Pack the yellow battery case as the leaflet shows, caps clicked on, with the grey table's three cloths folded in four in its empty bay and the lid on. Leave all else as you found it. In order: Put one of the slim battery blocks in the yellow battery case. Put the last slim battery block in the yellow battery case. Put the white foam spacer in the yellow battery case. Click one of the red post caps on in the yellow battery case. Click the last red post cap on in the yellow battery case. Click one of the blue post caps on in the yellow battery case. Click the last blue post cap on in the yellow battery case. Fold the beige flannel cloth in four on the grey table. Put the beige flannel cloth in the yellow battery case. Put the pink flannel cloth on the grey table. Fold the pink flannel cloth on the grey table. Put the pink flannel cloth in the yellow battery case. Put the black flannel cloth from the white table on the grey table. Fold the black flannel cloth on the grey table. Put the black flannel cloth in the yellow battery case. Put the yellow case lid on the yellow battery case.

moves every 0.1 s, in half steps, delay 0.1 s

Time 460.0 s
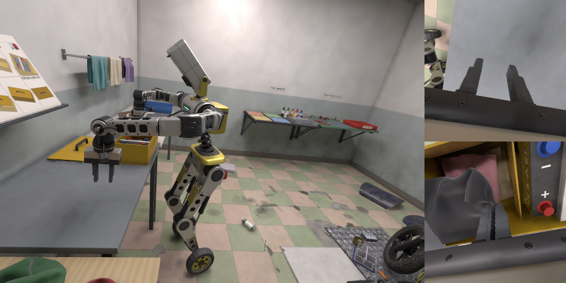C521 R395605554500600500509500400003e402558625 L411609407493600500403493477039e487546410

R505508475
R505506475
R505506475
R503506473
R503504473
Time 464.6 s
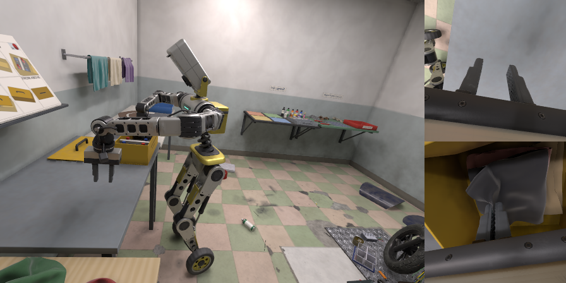C521 R395625571498598521509521403003e407562630 L411609407493600500403493477039e486546410

hold
hold
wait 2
R501500503500500500517
R499500504500500500539
R498500511
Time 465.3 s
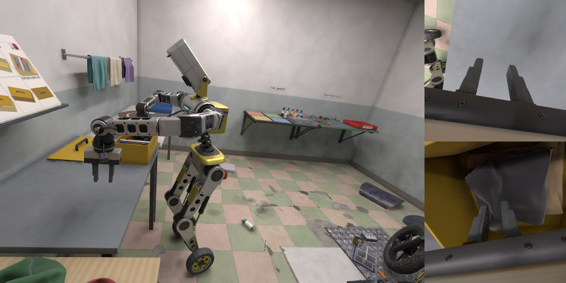C521 R395625571498598521509521403035e407561631 L411609407493600500403493477039e486546410

R497498515500500500514
R498496513
R501494510
R499492504
R499490502
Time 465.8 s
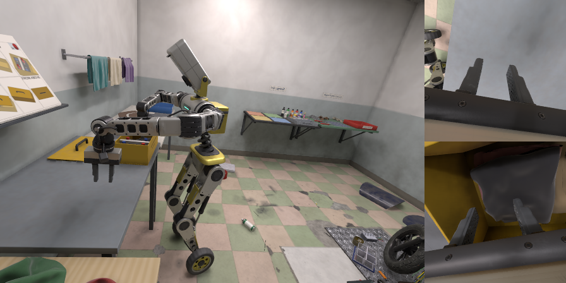C521 R395624574498598521509521403056e409560633 L411609407493600500403493477039e486546410

R500492500
R500492500
R499486497497500501500
R499480497496500499500
R502474497496500499500
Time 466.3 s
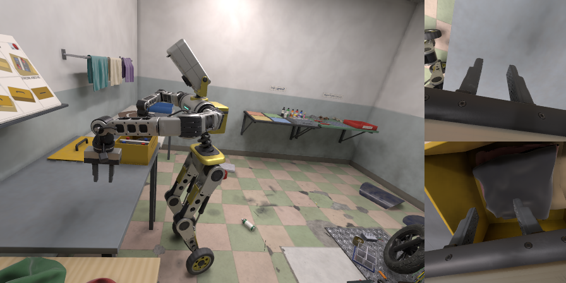C521 R395620574498598519509520402056e410560634 L411609407493600500403493477039e486546410

R501468496496500499500
R497462493494498498500
R497460491491498499500
R493458488491496499500
R490458486491494499500
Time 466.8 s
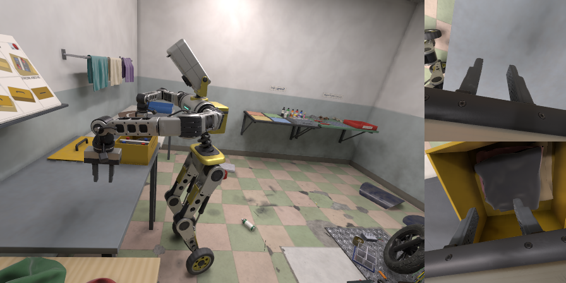C521 R394610572499599513510513401056e411557635 L411609407493600500403493477039e486546410

R488458482489494498500
R486462481489494498500
R486466481491492499500
R488470485491494499500
R491476489494496498500
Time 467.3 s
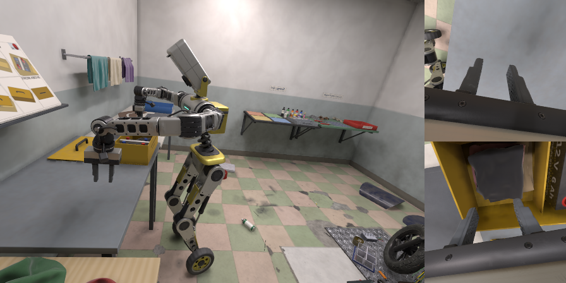C521 R391600568499600504517504402056e410555635 L411609407493600500403493477039e486546410

R494480491496496499500
R496486492
R497494498498498499500
R498498499
hold
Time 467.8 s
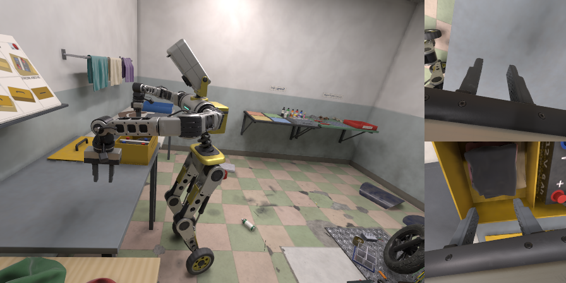C521 R389596566500600500520500402056e409554634 L411609407493600500403493477039e486546410

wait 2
R498500499
R494500498499496502500
R491500496501492503500
R486502493502490501500
R481502489502488501500
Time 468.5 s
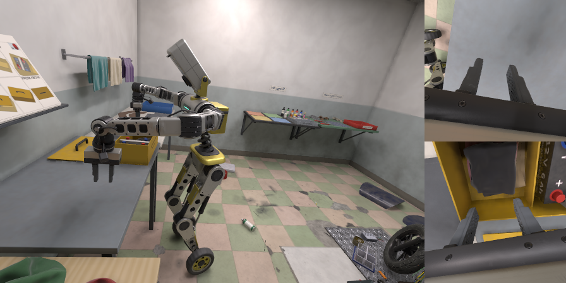C521 R388596565499600501524501403056e409554633 L411609407493600500403493477039e486546410

R476502489501484503497
R471502485502478504500
R466502482502476504500e480496479
R460502480501472506500e481494478
R457502478501470506500
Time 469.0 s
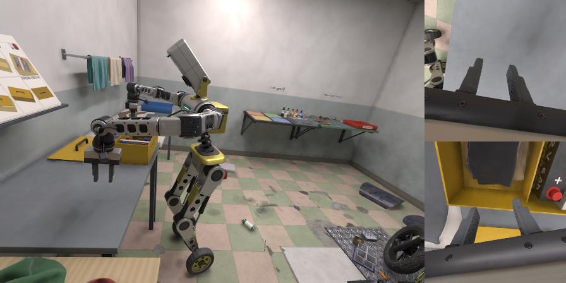C521 R380596561496600502542503409053e404555628 L411609407493600500403493477039e487545410

R455502477503468507500
R453502476503466507496
R453502476503466507500
R453504476503468507500
R453504476501468506500
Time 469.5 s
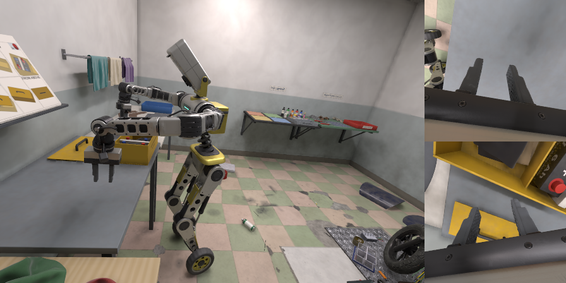C521 R367597555490599502568508427049e398555620 L411609407493600500403493477039e487546410

R453502476501466506497
R453502476503466507500
R453502476503468507500
R453502476503468507500
R453502476503468507500
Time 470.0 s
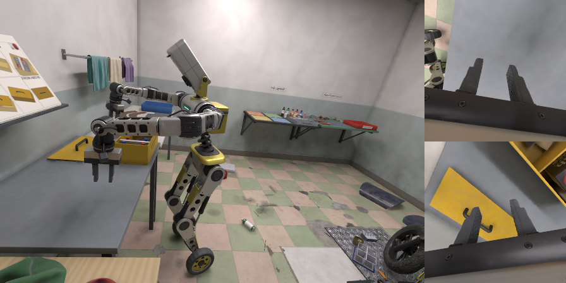C521 R354598548485599501587514452046e394555612 L411609407493600500403493477039e487546410

R452508475501468506500
R446516476503470507497
R441528477504472505500
R438536478504474505500
R436542476506476506500
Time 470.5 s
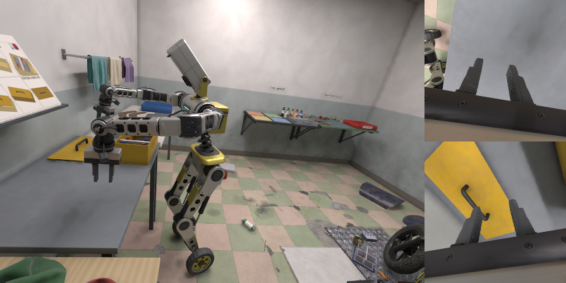C521 R339602541480598499596519480043e390556603 L411609407493600500403493477039e487546410

R435546478504476508500
R439544480503478507500
R446540483504482505500
R455534484502486504500
R461528486502488504500
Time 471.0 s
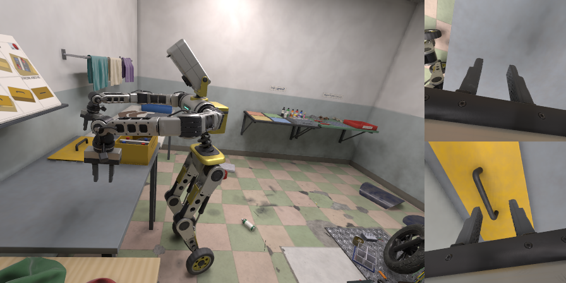C521 R323614536476597498597524500043e388560588 L411609407493600500403493477039e487546410

R468522490502490504500
R477518492501492503500
R484512494501494503500
R491506496
R496502499
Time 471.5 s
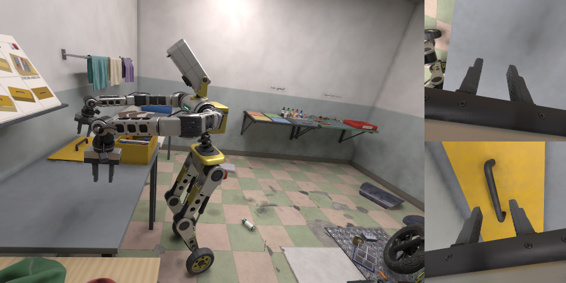C521 R316619534474597498596526509043e387562578 L411609407493600500403493477039e487546410

hold
hold
R498504499
R497508501
R496514499
R494520498
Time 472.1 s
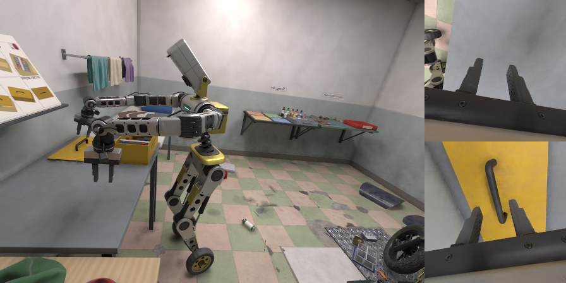C521 R315620534474597498596526508043e388563577 L411609407493600500403493477039e487546410

R494528498
R491534499500500500497
R491538499
R491536499
R491530499
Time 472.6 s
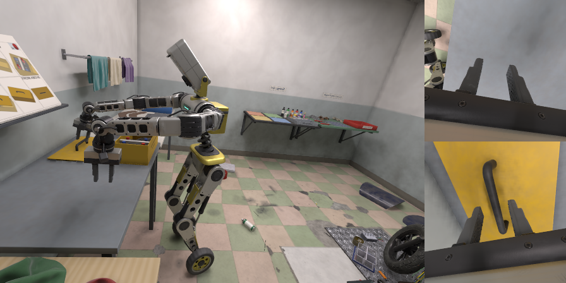C521 R313629533474597498596526508040e388566572 L411609407493600500403493477039e486546410

R493524500
R496516499
R497508501
R498504499
hold
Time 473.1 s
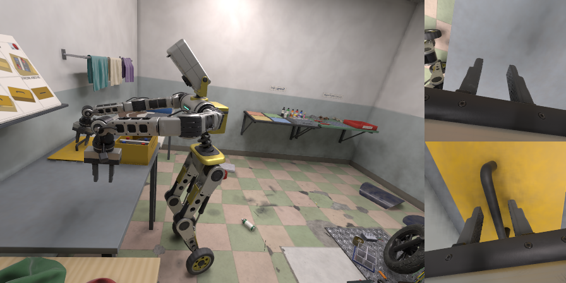C521 R311634533474597498596526508040e390569565 L411609407493600500403493477039e487546410

R500500500
R499500502500500500482
hold
hold
hold
R501500498500500500478
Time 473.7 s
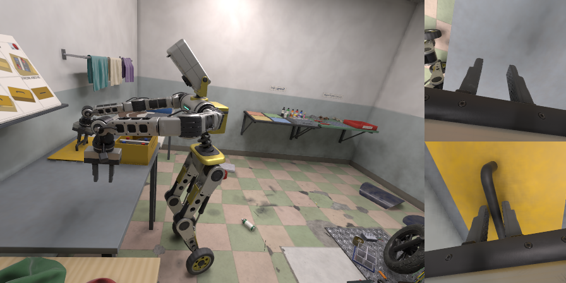C521 R311634533474597498596526508022e390569564 L411609407493600500403493477039e486546410

hold
R500498500
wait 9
R500494500
R500490500
R500484500
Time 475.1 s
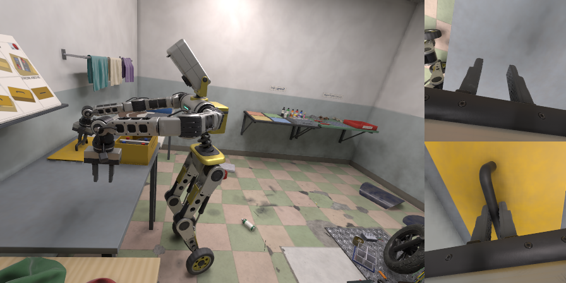C521 R311634533474597498596526508013e390569564 L411609407493600500403493477039e487546410

R503480499
R504474501
R504466501
R504458501
R506454502
